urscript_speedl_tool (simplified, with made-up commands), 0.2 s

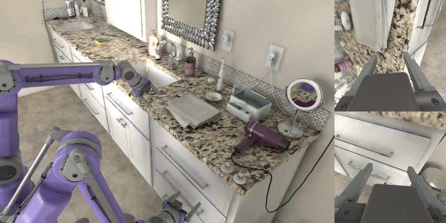R 91 824 563, 50 42 75, 83 0 -56, 80. L -59 614 976, 44 81 39, -54 59 -60, 60. Camera 1618, 1 58 82, 100 -1 0

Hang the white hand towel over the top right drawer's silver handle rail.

right: speedl(in_tool([0.000, -0.005, 0.000, -0.01, 0.03, -0.01]), a=5)
right: rq_move(0)
left: speedl(in_tool([0.033, -0.024, 0.073, 0.21, 0.21, 0.51]), a=5)
left: rq_move(64)
